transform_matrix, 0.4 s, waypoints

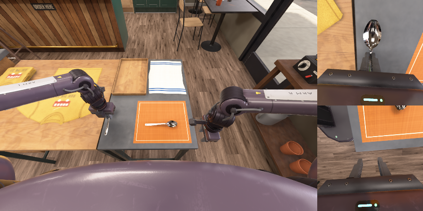R 316 -222 66, 0 0 -100, 100 1 0, 40. L 430 285 45, 0 0 -100, -2 -100 0, 6. Base. Head 0 57. Camera 125 1 645, 54 0 -84, 0 -100 0
right matrix: -0.011 1.000 -0.001 0.316 1.000 0.011 0.003 -0.222 0.003 -0.001 -1.000 0.066; gripper: 0.040
left matrix: 1.000 -0.022 0.001 0.430 -0.022 -1.000 -0.001 0.285 0.001 0.001 -1.000 0.045; gripper: 0.006
base: 0.000 0.000 0.000
head: 0.000 0.999

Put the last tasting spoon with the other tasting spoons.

right matrix: -0.011 1.000 -0.001 0.316 1.000 0.011 0.004 -0.223 0.004 -0.001 -1.000 0.066
left matrix: 0.947 -0.321 -0.001 0.425 -0.321 -0.947 -0.001 0.231 -0.001 0.002 -1.000 0.061; gripper: 0.000
